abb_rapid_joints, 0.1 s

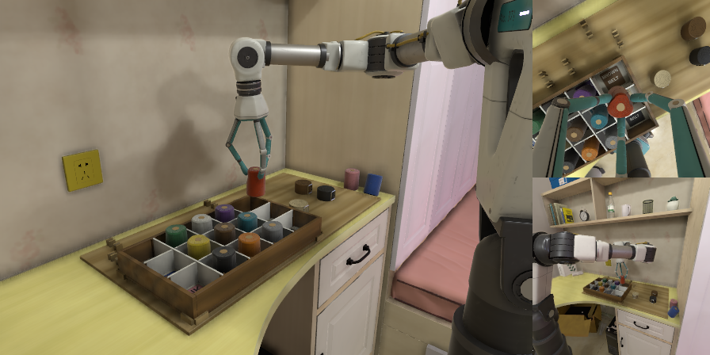R joints 65 67 -64 94 -104 97 16, 488 -400 169, -5 -10 -99, -99 -14 6, 38, tips 0 -25 199, 22 13 200, -22 13 200. Torso joints 391. Base. Camera 199 515 494, 26 -91 -34, -96 -28 0
MoveAbsJ [65.5,67.1,-64.3,94.2,-103.9,97.3,16.2], vmax, fine, tool0;
g_MoveTo 37.6;
Set_thumb [0.0,-25.2,199.2];
Set_index [21.6,12.5,199.8];
Set_middle [-22.0,12.9,200.0];
Set_torso [391.4];
Set_base [0.0,0.0,0.0];

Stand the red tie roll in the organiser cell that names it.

MoveAbsJ [67.6,57.7,-64.7,91.2,-106.2,100.0,21.5], vmax, fine, tool0;
g_MoveTo 35.6;
Set_thumb [0.0,-24.8,199.4];
Set_index [20.9,12.1,199.5];
Set_middle [-21.1,12.3,199.1];
Set_base [-0.2,0.0,0.0];
